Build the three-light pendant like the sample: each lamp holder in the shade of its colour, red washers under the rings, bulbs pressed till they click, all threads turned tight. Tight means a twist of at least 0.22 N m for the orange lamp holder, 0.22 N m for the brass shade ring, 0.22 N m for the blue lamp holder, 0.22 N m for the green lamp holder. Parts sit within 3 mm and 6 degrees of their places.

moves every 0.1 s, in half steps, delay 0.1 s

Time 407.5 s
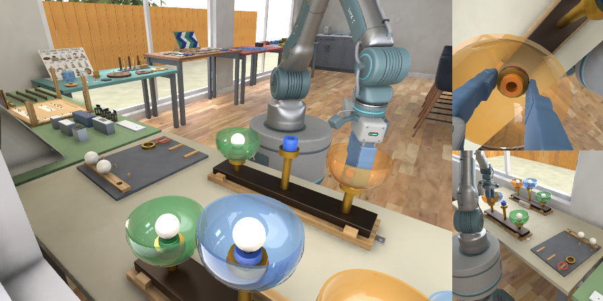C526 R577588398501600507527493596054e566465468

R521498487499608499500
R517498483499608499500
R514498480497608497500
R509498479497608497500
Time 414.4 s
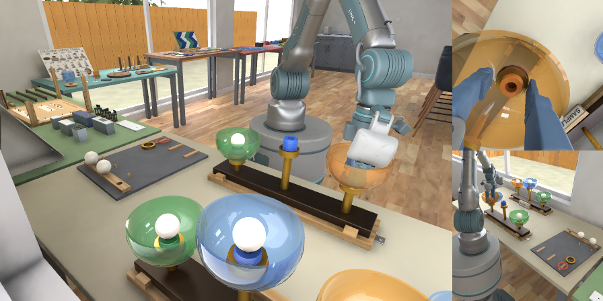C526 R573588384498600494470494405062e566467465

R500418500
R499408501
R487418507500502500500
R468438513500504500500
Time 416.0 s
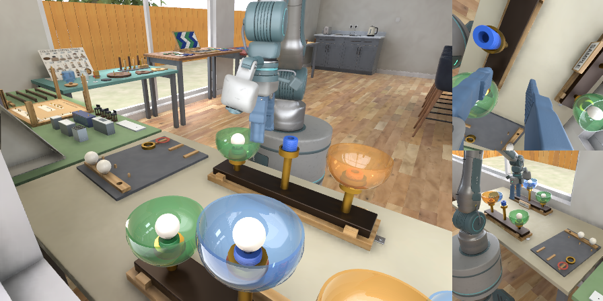C526 R515569402499600496456496410062e547460483

R399520536501508501500
R399520533501508501500
R397522535501510501500
R397522535500510503500
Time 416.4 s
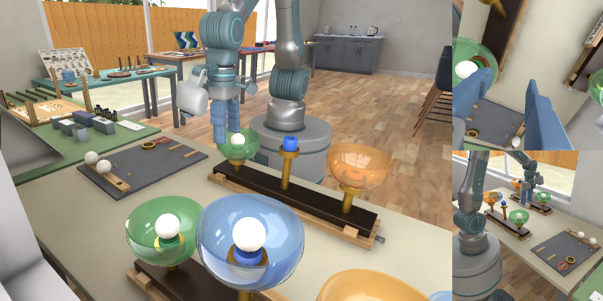C526 R493573410500600497450497413062e539462481

R397522535500510503500
R397522535503510503500
R397522535503508503500
R397522535501508501500
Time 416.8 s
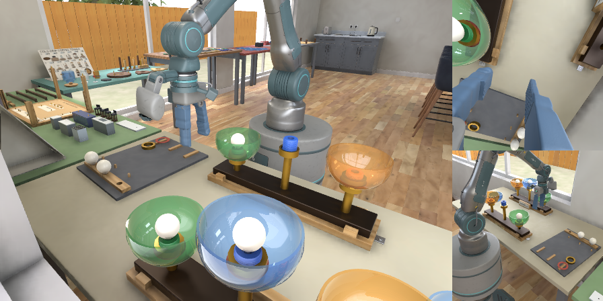C526 R470578417499600498443498418062e527466479

R397522535500510500500
R399522533501510501500
R400522535501508501500
R400522535501508501500
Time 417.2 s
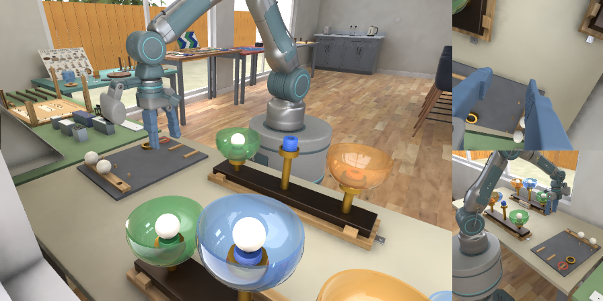C526 R448584424500600499438499421062e514473477

R400524535501508501500
R400524535500508503500
R400524535500506503500
R400524535501506501500
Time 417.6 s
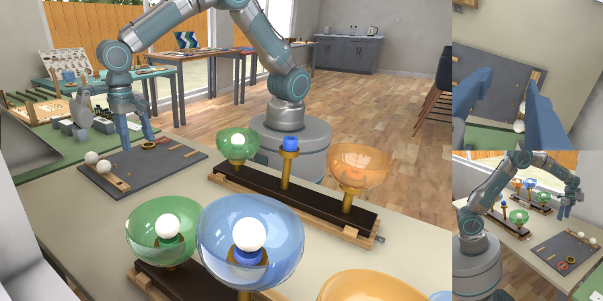C526 R426589431500600499434500425062e499483476

R402526533500506500500
R406526532499506501500
R423524526500506503500
R442522520
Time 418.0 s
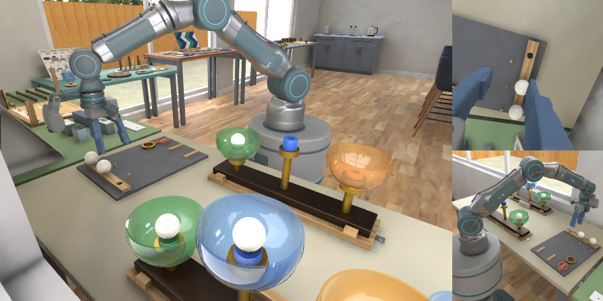C526 R404595438501600499430500428062e485498477

R469520509
R492516503
R504510498
R504506498
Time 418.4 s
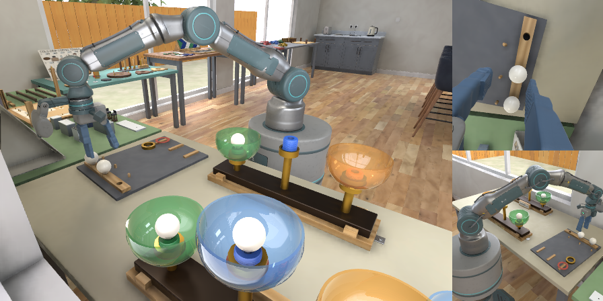C526 R395600440500600500429500429062e479506478

R503502500500500500500
hold
hold
hold
